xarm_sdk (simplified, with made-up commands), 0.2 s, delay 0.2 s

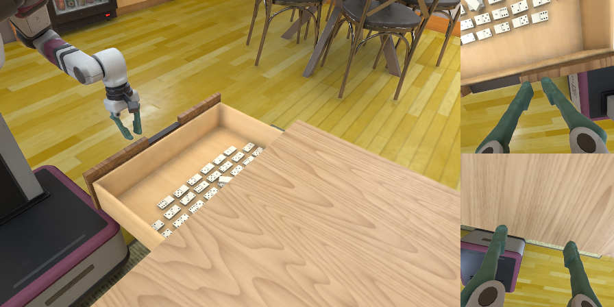R 463 -213 202, 0 0 -100, -1 -100 0, 100. L 105 345 168, 17 1 -99, 2 -100 -1, 17. Camera 759 -61 751, -44 60 -67, 78 62 5
right.set_servo_cartesian([462.9, -213.4, 202.4, -179.9, -0.1, -0.3])
right.set_gripper_position(850)
left.set_servo_cartesian([104.8, 344.5, 168.3, -179.4, -9.6, 1.3])
left.set_gripper_position(142)

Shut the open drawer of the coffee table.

right.set_servo_cartesian([462.8, -213.3, 202.4, -180.0, -0.1, -0.3])
left.set_servo_cartesian([80.3, 344.4, 133.8, -179.9, -6.2, 0.5])
